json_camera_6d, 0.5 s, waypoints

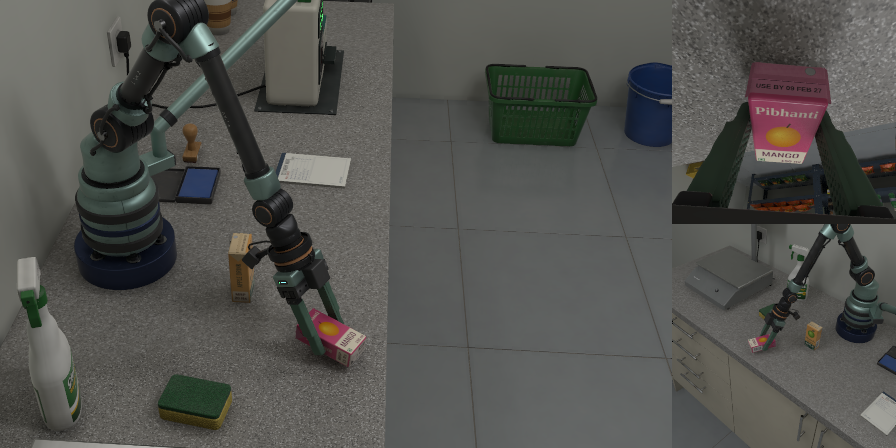R -13 177 1372, 35 86 37, 54 -50 67, 49. Camera 1007, 1 -80 -60
{"arm": {"position": [-0.013, 0.177, 1.372], "rotation": [-0.766, 0.036, 0.642, 0.541, -0.504, 0.673], "gripper": 0.049}}

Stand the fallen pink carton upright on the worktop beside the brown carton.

{"arm": {"position": [-0.022, 0.119, 1.393], "rotation": [-0.880, -0.386, 0.278, 0.458, -0.528, 0.715], "gripper": 0.047}}
